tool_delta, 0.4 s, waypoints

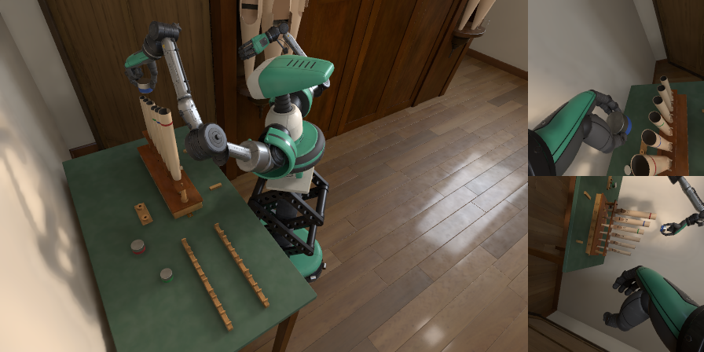R -54 677 1560, -77 55 32, -35 5 -93, 49, tips 15 15 125, 21 79 125, 4 79 126, -13 79 122, -28 81 109. L -366 532 950, -4 100 2, 96 5 -28, 36, tips 15 -22 124, 24 -73 125, 5 -74 125, -10 -43 56, -22 -42 51. Base. Camera 1093, 4 70 71, 100 -6 0

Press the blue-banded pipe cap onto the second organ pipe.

R500500500t500500500i500499500m500500500r500500500 L522523550499500493485t504462485i497521494m500520493r500500500l500500500 B500500500
